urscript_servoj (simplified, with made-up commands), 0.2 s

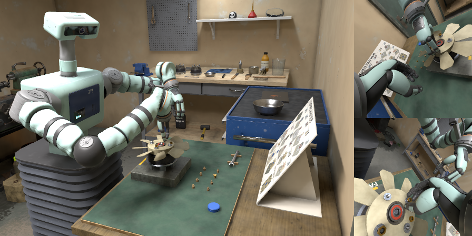R joints 72 30 -46 96 120 -96 -3, 432 36 148, 1 0 -100, -25 97 0, 13, tips 12 26 104, 21 52 106, 5 52 104. L joints 52 62 -22 131 103 -104 64, 431 172 194, 0 0 -100, -82 57 0, 19, tips 13 -24 104, 20 -55 105, 6 -55 105. Torso joints 245. Base. Camera 885 -912 583, -37 87 -32, 93 37 -4
right: servoj([1.2628, 0.5189, -0.8036, 1.6744, 2.0924, -1.6689, -0.0574])
right: rq_move(214)
right: set_thumb([0.012, 0.026, 0.104])
right: set_index([0.021, 0.052, 0.106])
right: set_middle([0.005, 0.052, 0.104])
left: servoj([0.9048, 1.0856, -0.3880, 2.2786, 1.8013, -1.8084, 1.1176])
left: rq_move(196)
left: set_thumb([0.013, -0.024, 0.104])
left: set_index([0.020, -0.055, 0.105])
left: set_middle([0.006, -0.055, 0.105])
set_torso([0.245])
set_base([0.000, 0.000, 0.0000])

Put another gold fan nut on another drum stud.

right: rq_move(203)
right: set_thumb([0.013, 0.025, 0.104])
right: set_index([0.020, 0.054, 0.106])
right: set_middle([0.005, 0.054, 0.105])
left: rq_move(195)
left: set_middle([0.006, -0.056, 0.105])
set_base([0.000, 0.000, 0.0002])
